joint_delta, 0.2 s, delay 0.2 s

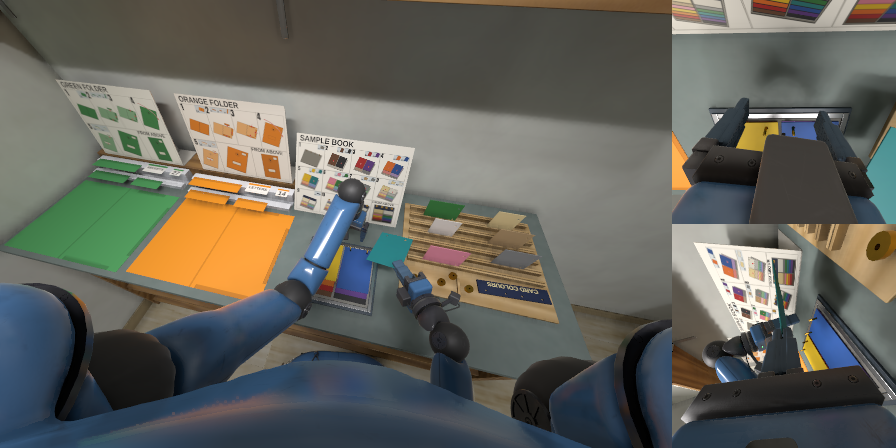R joints 6 -41 143 38 -38 -132, 390 -160 139, 90 30 -31, -29 -13 -95, 1. L joints -27 29 87 -2 -112 6, 550 -18 63, 8 -1 -100, -36 -93 -2, 94. Torso joints 655. Base. Camera 103 4 731, 58 3 -81, 6 -100 0

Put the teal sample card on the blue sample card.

R460477424751504323499 L500501498500501500500 B500500500
